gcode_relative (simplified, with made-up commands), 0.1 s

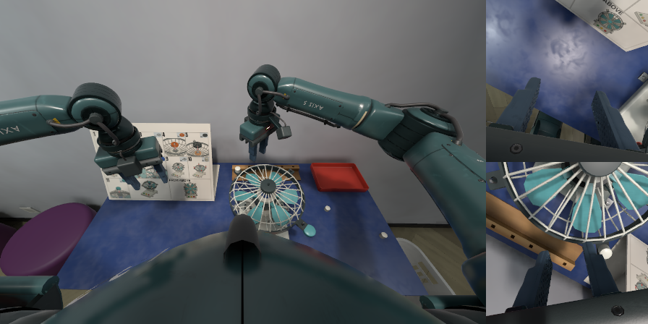R 463 -47 1033, 0 0 -100, -71 70 0, 35. L 354 240 1039, -1 0 -100, 32 -95 -1, 57. Base. Head 0 48. Camera 108 0 1387, 67 0 -74, 0 -100 0

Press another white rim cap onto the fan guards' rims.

T1 G91 G1 X0.8 Y-26.5 Z-1.7 A0.0 B0.1 C0.9 S34.5
